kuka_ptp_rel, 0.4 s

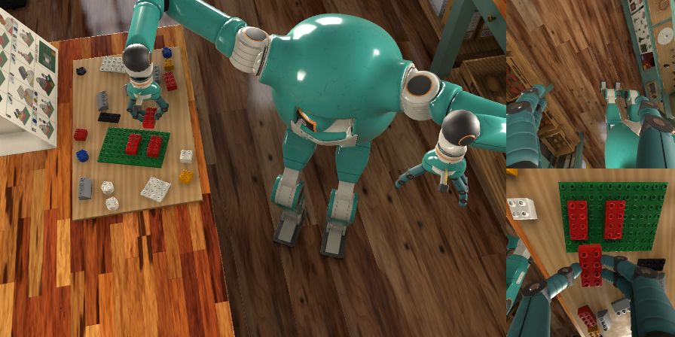R joints -47 74 85 129 101 -97 94, 240 -497 891, 0 -3 -100, 21 -98 3, 25, tips 0 -21 145, 12 21 146, -12 21 146. L joints 105 95 -33 121 -58 115 -27, 371 296 1032, 1 0 -100, 0 -100 0, 126, tips 0 75 145, 12 -74 147, -12 -74 147. Torso joints 348. Base. Camera 1152 112 2158, -53 -17 -83, -29 96 -1

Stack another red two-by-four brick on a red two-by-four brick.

R: PTP_REL {A1 1.06, A2 10.82, A3 -3.13, A4 -3.41, A5 0.22, A6 3.71, A7 9.02}
R: GRIP(10.8)
